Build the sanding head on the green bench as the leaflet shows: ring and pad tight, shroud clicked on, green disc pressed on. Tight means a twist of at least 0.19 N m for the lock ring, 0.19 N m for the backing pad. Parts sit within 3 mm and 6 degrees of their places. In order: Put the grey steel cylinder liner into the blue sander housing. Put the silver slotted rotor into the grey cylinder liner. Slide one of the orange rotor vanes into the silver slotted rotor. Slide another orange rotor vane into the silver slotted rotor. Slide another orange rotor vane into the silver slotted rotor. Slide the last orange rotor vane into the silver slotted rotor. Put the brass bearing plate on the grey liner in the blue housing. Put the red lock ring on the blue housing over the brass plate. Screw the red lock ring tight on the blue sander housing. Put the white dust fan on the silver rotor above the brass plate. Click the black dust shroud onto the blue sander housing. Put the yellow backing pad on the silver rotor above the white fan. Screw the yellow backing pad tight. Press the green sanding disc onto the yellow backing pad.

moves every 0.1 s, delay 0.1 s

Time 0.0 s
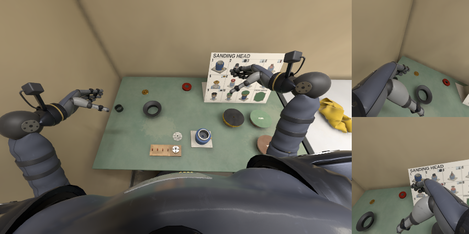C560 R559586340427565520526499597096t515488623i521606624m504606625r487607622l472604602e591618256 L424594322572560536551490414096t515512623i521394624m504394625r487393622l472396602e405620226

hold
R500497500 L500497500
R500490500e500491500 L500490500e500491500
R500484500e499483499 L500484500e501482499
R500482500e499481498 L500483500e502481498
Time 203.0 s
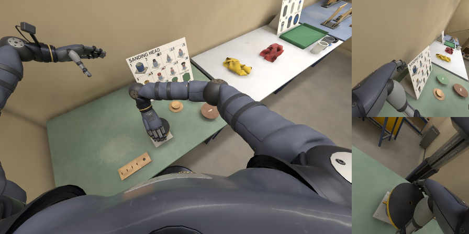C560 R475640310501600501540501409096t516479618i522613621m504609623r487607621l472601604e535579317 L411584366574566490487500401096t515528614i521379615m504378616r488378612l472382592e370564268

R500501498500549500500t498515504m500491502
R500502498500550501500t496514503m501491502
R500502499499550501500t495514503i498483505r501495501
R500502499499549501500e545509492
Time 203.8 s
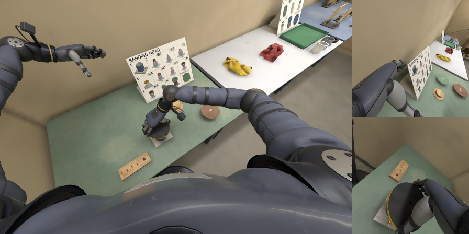C560 R475640310501600500411502454096t516480619i522612621m504609624r487606621l473599605e570587313 L411584366574566490487500401096t515528614i521379615m504378616r488378612l472382592e370564268

R499502499500546501500e517531473
R499503500500547501500
R499503500501549500500
R499503500501550500500t497512502r501494502
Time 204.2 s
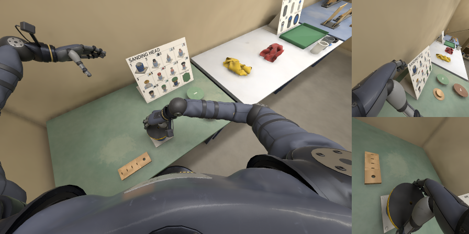C560 R475640310501600499403501523096t515480619i522612621m504609624r487606621l473599605e577597304 L411584366574566490487500401096t515528614i521379615m504378616r488378612l472382592e370564268

R499503501502550500500t497512503i498485505
R499502501502550500500t497506502i499493503m501496501r501497501l499501499
R500502501502549500500t501500500i500501500m500501500r500500499l500501500
R500502500501537500500t501499499i500502499m500502499r500502499l500502499
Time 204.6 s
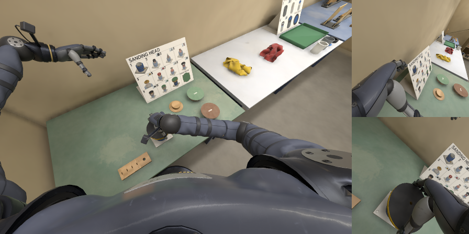C560 R474640311500600499446501584096t513478618i522612621m504609624r487606622l473598605e568611292 L411584366574566490487500401096t515528614i521379615m504378616r488378612l472382592e370564268

R500502500501517499500t501498498i500502498m500503498r500503499l500504498
Rt499497498i500503497m500504497r500504498l500504498
Rt501494496i500508494m500510493r500512493l500507496
Rt502493494i499506495r500510494l499515489
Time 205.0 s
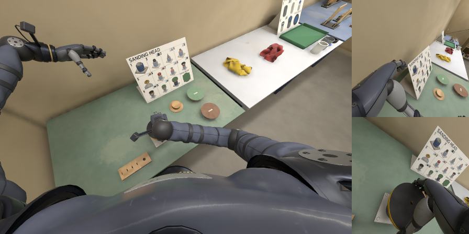C561 R475640311500600499467501595096t513475616i522616618m504613622r487611619l473603603e560617286 L411584366574566490487500401096t515528614i521379615m504378616r488378612l472382592e371564268

Rt501497497r500509494
R499499499500495500500t501501500
R499500499500475500500t500503502l499504497
R501500499500455500500e538476524
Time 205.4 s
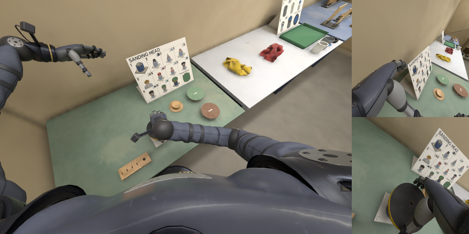C560 R474640310500600500460501591096t515471613i521621614m504621616r487621613l472617593e561616287 L411584366574566490487500401096t515528614i521379615m504378616r488378612l472382592e371564268

R502500500500447500500
R502499500499447501500i500500501
R501499499499448501500
R500499499499448501500
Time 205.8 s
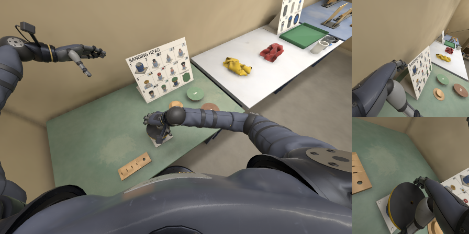C561 R474641310501600500407501537096t515473614i521621614m504621616r487622612l472617593e575604298 L411584366574567490487500401096t515528614i521379615m504378616r488378612l472382592e370564268

R500499500499450501500
R500499501499451501500e488469526
R501499500499450500500
R501499500499449500500
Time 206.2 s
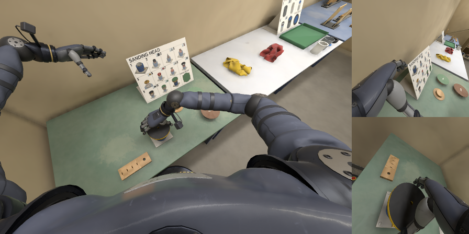C561 R475641310501600501407501463096t515473614i521621615m504621616r487622612l472617593e575590310 L411585366574566490487500401096t515528614i521379615m504378616r488378612l472382592e371564268

R500499499498448500500
R500499500499447500500
R501499500499446500500
R501499500499446500500e450483509
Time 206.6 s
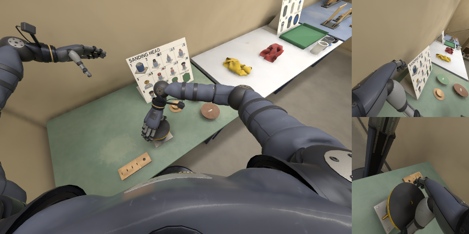C561 R475641310500600501461501408096t515473614i521621615m504621616r487622612l472617593e560585316 L411585366574566490487500401096t515528614i521379615m504378616r488378612l472382592e371564268

R501499500500446500500
R501499501500446499500
R501499500500446499500
R500499501500446499500
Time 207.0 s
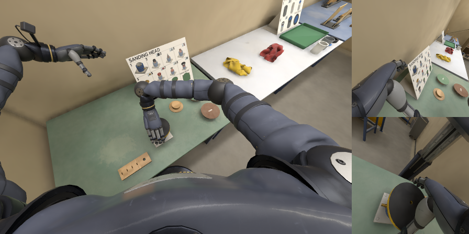C561 R476641310500600500541500409096t515473614i521621615m504621616r487622612l472617593e539579318 L411584366574566490487500401096t515528614i521379615m504378616r488378612l472382592e371564268

R500500501501445499500
R501500501501445499500t500502501i500497502m500498501r500498501l500498502
R501499501500446499500t500505503i500493504m500495503r500495504l500495505e487494497
R500499501500447499500m500495503e492497498
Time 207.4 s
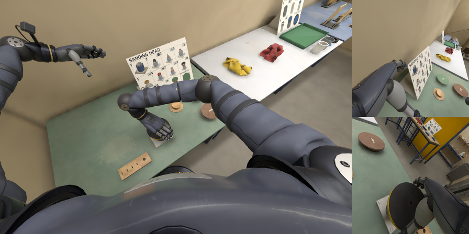C560 R476641311500600500595501468096t515473614i521619616m504620617r487621613l472616594e527574317 L411584366574566490487500401096t515528614i521379615m504378616r488378612l472382592e371564268

R500500500500463500500t500504503i500495504m500495504r500495503l500495504
R500500500501484500500t500499500i500496503m500496503r500494504l500496503
Rt500497498i500495503m500495503r500494503l500496503
R500500500500501499500i500497501m500494503r500495503l500496503
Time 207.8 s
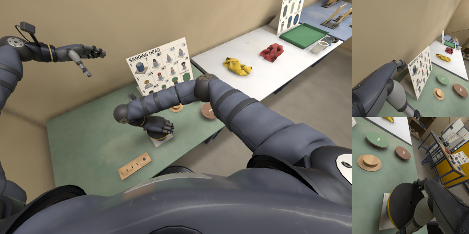C560 R476640311500600501599500512096t516475616i521614620m504614621r487614618l472609599e525572317 L411584366574566490487500401096t515528614i521379615m504378616r488378612l472382592e371564268

R500500499500516500500m500495503r500494503l500494504
R500500499500535501500m500495503
R500500499500546500500t500501501i500498501m501500500r500496502l500498501e507511498
R500501499500549500500t500506503i500495502m500499500
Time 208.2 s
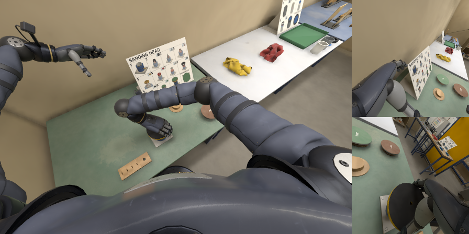C560 R476640311500600500597500477096t515473614i521612621m504609624r487607621l472603603e525575316 L411584366574566490487500401096t515528614i521379615m504378616r488378612l472382592e371564268

R500501499500550500500t500510505i499493503m500497500r500499500
R500501499500550500500t500511504i499491503l500502499e523507504
R500501499500549501500m500496500r500498500e528496510
R500501499500549501500t498509503i499489504m500494501r500496501l500501499
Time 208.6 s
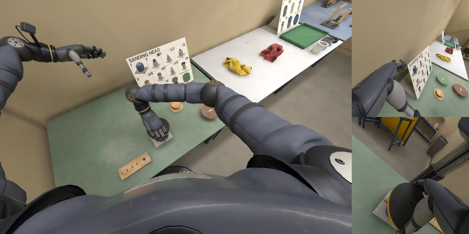C560 R476641310500600501555500416096t517479618i522612621m504609624r487607621l472602604e532580316 L411585366574566490487500401096t515528614i521379615m504378616r488378612l472382592e371564268

R500501499500550500500m500493501e539509503
R500500499500550500500t497507502i499488504
R500501499500549500500
R499501499500549501500
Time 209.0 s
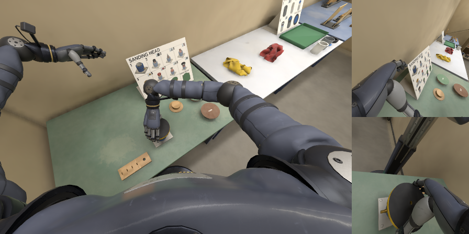C561 R475641310501600501482501402096t516479618i522612621m504609624r487606622l472602603e548582318 L411585366574566490487500401096t515528614i521379615m504378616r488378612l472382592e370564268

R499501500500549501500
R499501500500549500500t496508502m501494501r501497501
R499501500501549500500
R500501500501548500500
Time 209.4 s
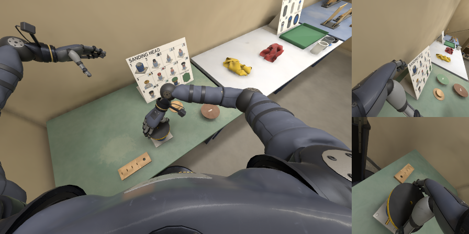C560 R475641310501600500420501440096t516479618i522611621m504609624r487606622l472602603e567587314 L411584366574566490487500401096t515528614i521379615m504378616r488378612l472382592e370564268

R500502500500547500500e524519480
R499502500500547500500
R500502500501548500500t498507502e506530475
R500502501501549500500
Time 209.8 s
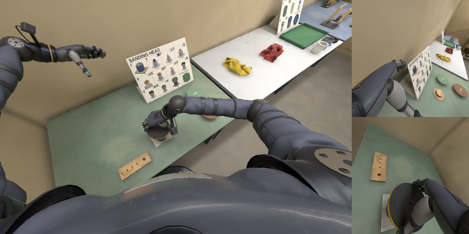C560 R474641310501600500400501508096t514479618i522611621m504609624r488606622l472602603e577594306 L411585366574566490487500401096t515528614i521379615m504378616r488378612l472382592e370564268

R500502501500550499500
R500502501500550499500t502506502
R501501502501540499500t505506502i497490503
R503501504501522499500t510505502i494491503r498492502
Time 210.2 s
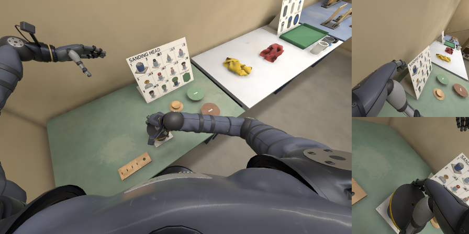C560 R474640310499600499429500571096t507480617i525610622m507610624r488607621l472602603e573608295 L411584366574566490487500401096t515528614i521379615m504378616r488378612l472382592e371564268

Rt515506503i495492503m497491502r499495501
hold
Rt515507503i495491503m495491502
Rt504504503i498495502m497495501r500499500
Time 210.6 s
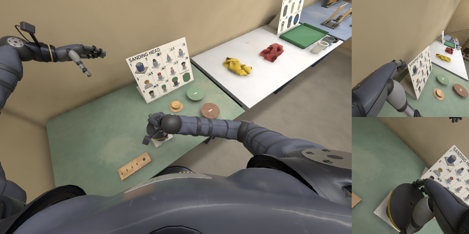C561 R474640310499600500435500576096t508480617i523610622m508610624r487605622l472602603e570611292 L411584366574566490487500401096t515528614i521379615m504378616r488378612l472382592e370564268

R500501499t499500500i501499500m500500499r500501500
R500501499500504499500t497499499i501501499m501502499r500502500l500502499
R500501499t503497499i500502498m500502498r500503499l500503498
Rt509495499i499504498m500503498r500504498l500505497
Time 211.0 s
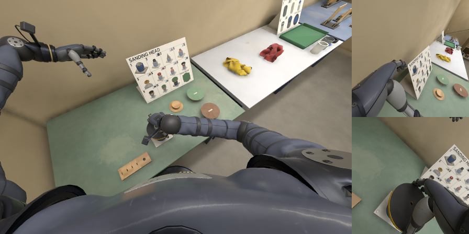C560 R474640310500600500436500577096t503478616i524612621m508613623r487607622l472603602e569611292 L411584366574566490487500401096t515528614i521379615m504378616r488378612l472382592e371564268

Rt506493497i499509494m499508494r500511493l500510493
Rt507492494i498508494m497509493l500511492
Rt504496497i498505496m497506495r500509494l500509493
Rt503502501r500506496
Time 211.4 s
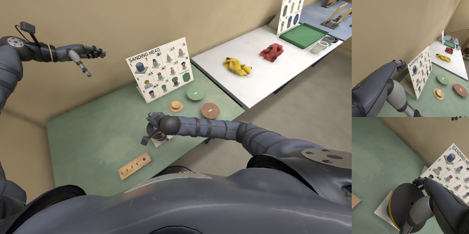C560 R474640310500600500438500578096t512469612i523620615m506621616r487617615l472615595e569611292 L411584366574566490487500401096t515528614i521379615m504378616r488378612l472382592e371564268

Rt503504501m499500500l500502498
Rt500503500
Rt500501500
Rm499500500
R500499500
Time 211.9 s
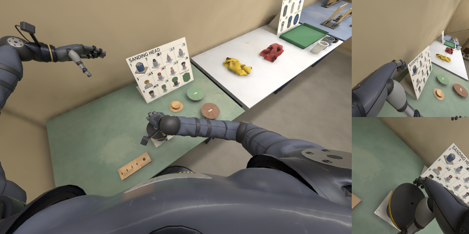C560 R474640310500600500438500578096t514473614i522621615m505622616r487622612l472616593e568611292 L411584366574566490487500401096t515528614i521379615m504378616r488378612l472382592e371564268

R500493500t501500500
R501487501t501496497i500504497m500503497r500503497l499504496
R504481506
R509478513t500497498l499504496
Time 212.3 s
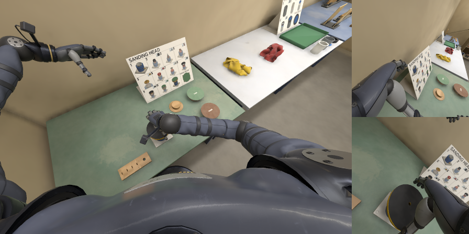C560 R474637310500600500438500578096t515470613i522623613m504623614r487623611l471618591e568611293 L411584366574566490487500401096t515528614i521379615m504378616r488378612l472382592e371564268

R519490525500499500500
R528504537
R532510543500499500500
R533510543e533482502
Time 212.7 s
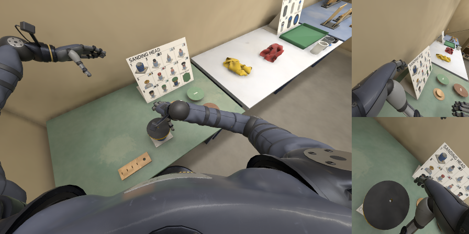C560 R484634323500600500437501578096t515469612i522625612m504625613r487625609l471621588e576606296 L411584366574566490487500401096t515528614i521379615m504378616r488378612l472382592e371564268

R532510542500499500500e530482502
R531510542e526484500
R532510542501499501500e522486500
R532511542
